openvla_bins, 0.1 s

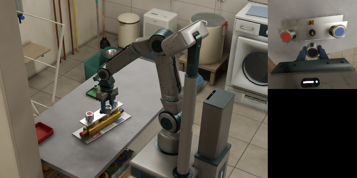R -133 102 2121, 0 84 55, 69 -40 61, 41. Base. Camera 1387, 0 -84 -55

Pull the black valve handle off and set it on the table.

135 143 129 128 128 128 72 128 128 128
